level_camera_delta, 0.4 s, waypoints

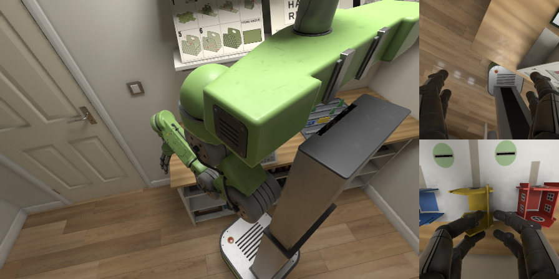R -35 853 975, 2 100 1, -97 2 -24, 13, tips 19 -15 146, 18 14 147, -18 14 147, -18 -15 147. L -225 713 544, 0 100 0, 80 0 60, 126, tips 18 74 147, 18 -74 147, -18 -74 147, -18 74 147. Base. Camera 932, -7 73 68, 100 10 0

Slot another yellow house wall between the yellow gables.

R539446518500500500501t500499500i500500500m500500499r500500500 L500500500 B500500500
